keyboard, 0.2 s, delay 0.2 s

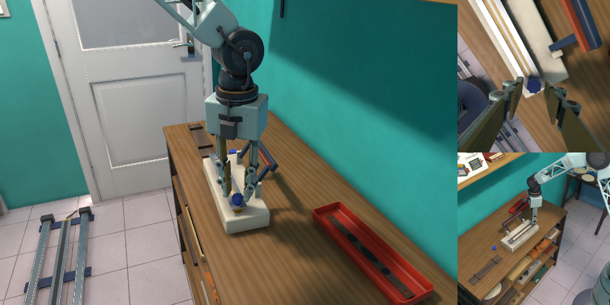R 13 491 638, 0 100 0, 93 0 -36, 42. Camera 613, -1 52 85, 100 2 0

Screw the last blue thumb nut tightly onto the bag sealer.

> a11 r1 w39 q15
